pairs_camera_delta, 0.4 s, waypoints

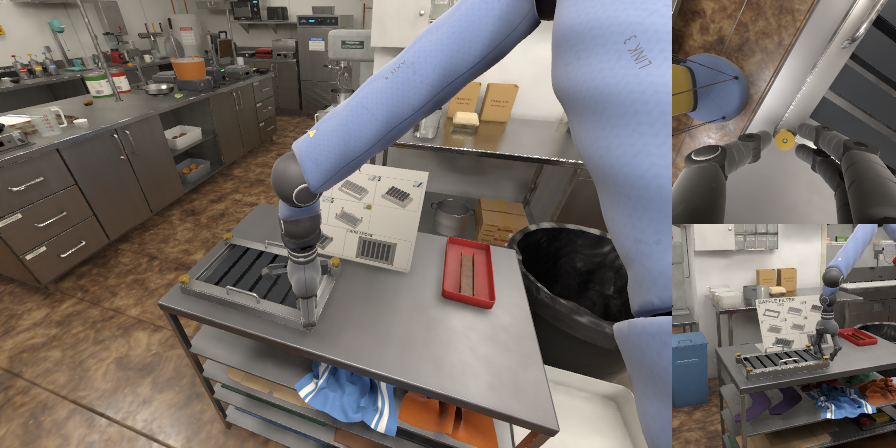R -66 207 693, 0 82 58, -15 -57 81, 31, tips 0 -27 177, 15 26 178, -15 26 178. Head -9 35. Camera 635, 0 -81 -58

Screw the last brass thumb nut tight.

position x=+0 y=+0 z=+0 rotation rx=-0.1 ry=+0.4 rz=+0.2 grip=-10 thumb thumb_x=+0 thumb_y=+5 thumb_z=+0 index index_x=+0 index_y=-5 index_z=+0 middle middle_x=+0 middle_y=-5 middle_z=+0
